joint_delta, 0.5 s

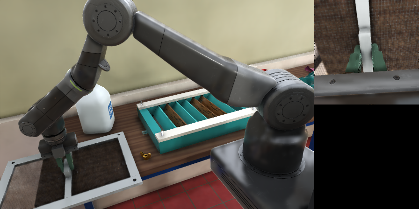R joints -68 67 58 0 55 68, 365 571 26, 0 0 -100, 0 -100 0, 17. Torso joints 448. Base. Camera -300 420 533, 86 -25 -45, -33 -94 -9

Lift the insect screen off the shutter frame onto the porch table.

R500501500500501500525 B500500500
